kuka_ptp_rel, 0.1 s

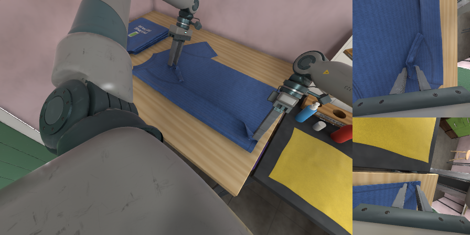R joints 87 -2 -99 70 -59 100 -30, 487 81 32, -58 -13 -80, -79 -16 59, 30. L joints -60 124 24 72 126 -86 -82, 494 608 32, -43 -9 -90, -88 -19 44, 30. Torso joints 607. Base. Head 53 56. Camera 100 60 520, 34 45 -83, 79 -61 0

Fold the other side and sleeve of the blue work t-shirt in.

R: PTP_REL {A1 0.67, A2 0.41, A3 -0.01, A4 1.58, A5 -1.30, A6 -1.44, A7 0.77}
L: PTP_REL {A1 0.79, A2 -0.53, A3 0.02, A4 0.84, A5 -0.74, A6 1.24, A7 0.50}
